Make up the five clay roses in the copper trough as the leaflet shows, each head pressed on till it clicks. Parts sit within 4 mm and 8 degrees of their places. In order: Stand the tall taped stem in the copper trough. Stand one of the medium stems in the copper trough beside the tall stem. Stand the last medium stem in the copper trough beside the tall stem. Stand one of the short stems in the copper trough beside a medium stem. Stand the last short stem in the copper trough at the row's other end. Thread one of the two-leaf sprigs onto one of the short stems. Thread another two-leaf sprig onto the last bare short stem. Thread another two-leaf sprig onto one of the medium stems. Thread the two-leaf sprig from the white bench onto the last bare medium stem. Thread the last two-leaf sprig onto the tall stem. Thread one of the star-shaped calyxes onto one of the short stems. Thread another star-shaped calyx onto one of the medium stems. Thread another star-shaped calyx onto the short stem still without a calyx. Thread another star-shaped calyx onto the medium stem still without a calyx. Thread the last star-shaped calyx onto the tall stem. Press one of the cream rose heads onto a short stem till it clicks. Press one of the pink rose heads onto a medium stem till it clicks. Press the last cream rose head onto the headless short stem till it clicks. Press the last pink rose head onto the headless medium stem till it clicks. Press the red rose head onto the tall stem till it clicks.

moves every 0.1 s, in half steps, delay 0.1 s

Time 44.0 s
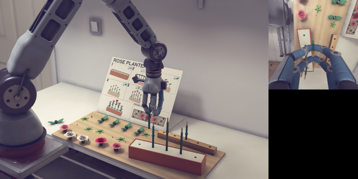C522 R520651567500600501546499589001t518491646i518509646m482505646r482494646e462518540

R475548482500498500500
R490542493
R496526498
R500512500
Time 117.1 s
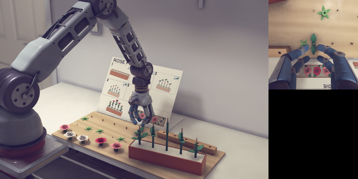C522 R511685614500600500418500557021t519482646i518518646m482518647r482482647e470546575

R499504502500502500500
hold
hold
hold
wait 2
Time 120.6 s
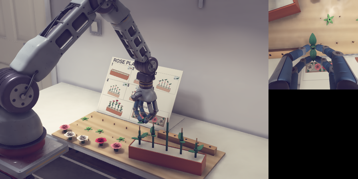C522 R516677605500600500422500562013t519485646i518514646m482511645r482489645e470538566

R541438415500514500500
R542438413500514500500t500502500
R542436413498512499500
R539436414498512499500
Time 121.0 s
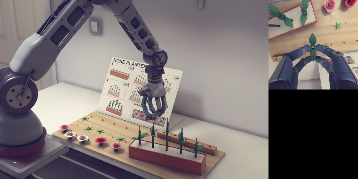C522 R524664588500600501428499569013t519485646i518514646m482511645r482489645e470529552

R539436414500512500500t500501499i500498499m500501500r500499500
R542438413500514500500
R542444413500514500500i500499500m500502501r500498501
R541454415498514499500i500498499m500500501r500500501
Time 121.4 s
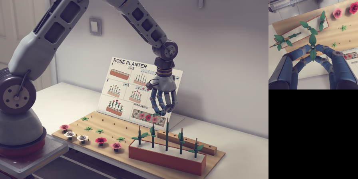C522 R532650570500600501434499575013t519485647i518514646m482511645r482489645e468522540

R537470424498512499500t500502499i500497499m500499500r500501500
R530486439500508500500t500503499i500496499m500498499r500502499
R518496460499506502500r500502499
R511498476
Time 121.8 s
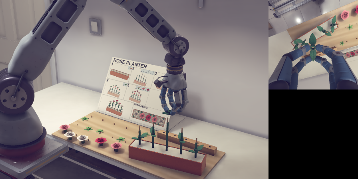C522 R541642552501600501442499581013t519485646i518514646m482511646r482489646e468520531

R506498492
hold
hold
hold
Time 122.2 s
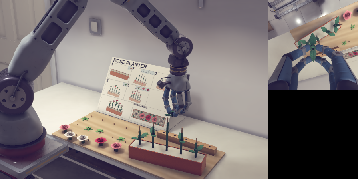C522 R542642549500600501443499582012t519486646i518514646m482510645r482490645e469521530

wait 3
R497502503
R493506506498502504500
R489508510497502507500
R488510512497502512500
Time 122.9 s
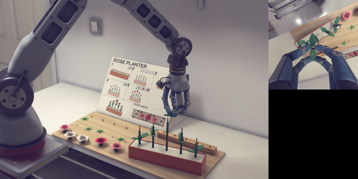C522 R542642550500600501443500582012t519486646i518514646m482510645r482490645e469521531

R488512512497502512500
R489516510498502510500
R492516507
R497516503499500502500
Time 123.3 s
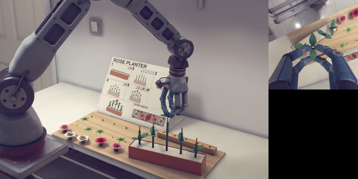C522 R539644552493600498444497583012t519486646i518514646m482510645r482490645e472523533

R497518501
R497518501
R498514499
R500510500
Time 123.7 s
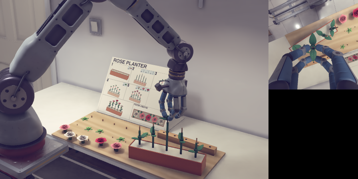C522 R538648552491600498444497583012t519486646i518514646m482510645r482490645e473525534

R500506500
R502504501
hold
hold
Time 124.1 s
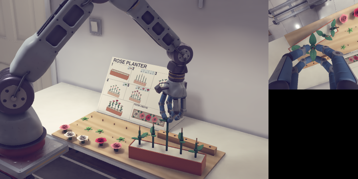C522 R538650552491600498444497583012t519486646i518514646m482510645r482490645e474526534

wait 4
R500502500
R500504500
R502506501
R501506503
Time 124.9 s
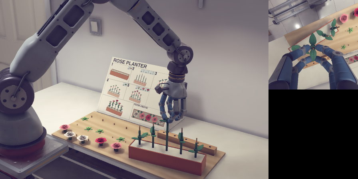C522 R538650552491600498444497583012t519486646i518514646m482510645r482490645e474526534

R501506503
R500510500
R500516500
R500522500
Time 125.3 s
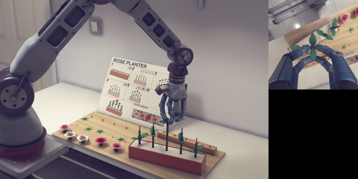C522 R538652553491600498444497583012t519486646i518514646m482510645r482490645e475527534

R500524500
R500526500
R498526499
R498522499
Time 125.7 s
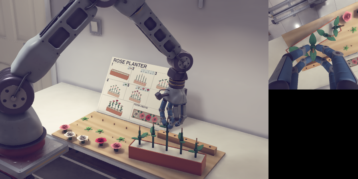C522 R538657553491600498444497583012t519486646i518514646m482510645r482490645e477529535

R500516500
R502510501
R500506500
hold
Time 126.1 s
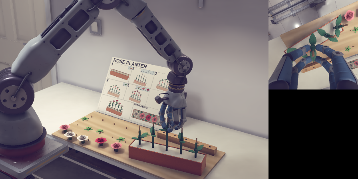C522 R538660553491600498444497583012t519486646i518514646m482510645r482490645e479530535

R500502500
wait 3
Rt500501500i500498499
Rt500499500i500499500
Ri500501500m500501500r500499500
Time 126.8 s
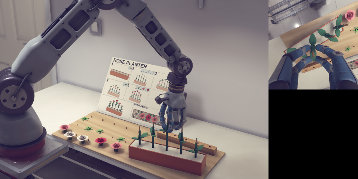C522 R538661553491600498444497583012t519485646i518514646m482510645r482490645e479531535

hold
Rt500499500i500502500m500502500r500498500
Ri500502500m500502500r500498500
Rt500498500i500503500m500504500r500496500
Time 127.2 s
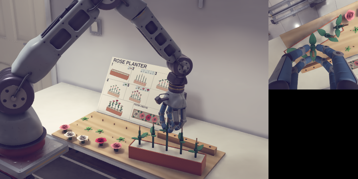C522 R538661553491600498444497583015t519484646i518515647m482511645r482489645e479531535

R500498500m500505501r500494501
R500488500m500505501
R500476500t500499500r500496501
R500456500m500502501
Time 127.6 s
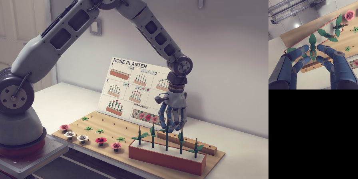C522 R538660553491600498444497583020t519482646i518518647m482516646r482484646e479530535

R500440500
R500436500m500501500
R500448500
R500470500
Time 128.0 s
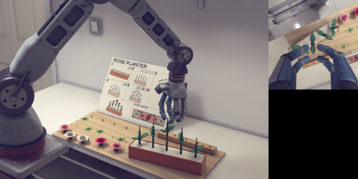C522 R538651553491600498444497583021t519481646i518518647m482518647r482482646e474525534

R500486500
hold
hold
hold
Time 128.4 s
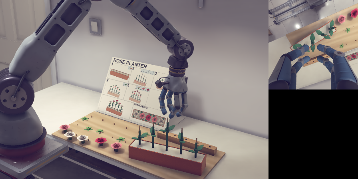C522 R538645553491600498444497583021t519481646i518518647m482518646r482482646e472524533

Ri500501500r500499500
Rt500492503i500508503m500508503r500492503
Rt500474505i500526505m500526505r500474505
Rt500457502i500543502m500543502r500457502
Rt500458498i500545497m500545497r500455497
Rt500474496m500531495r500469495
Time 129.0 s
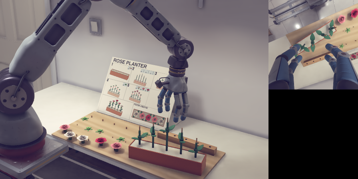C522 R538645553491600498444497583090t519446651i518552652m482551651r482448651e472524533

Rt500486496i500515496
hold
hold
Rt499500500
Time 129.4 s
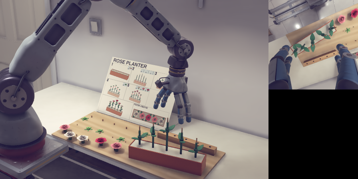C522 R538645553491600498444497583126t519426646i518574647m482574647r482426647e472524533

R497500501500502500500t500506500i500499500m500498500r500501500
R490498507500504500500t500509500i500495500m500495500r500505500
R481496518500508500500t500511500i500492500m500492500r500508500
R465492534501516498500t500510500i500490500m500491500r500510500
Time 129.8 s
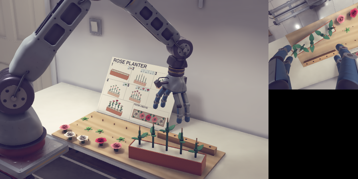C522 R538645553491600498446497584124t519431647i518572647m482571647r482428647e471523533

R449490549502522496500t500508500i500490500m500490500r500510500
R435490561502526496500t500505500i500490500m500490500r500510500
R431496565500528496500t500504500i500490500m500489500r500510500
R432512563499528497500t500504500i500490500m500489500r500511500
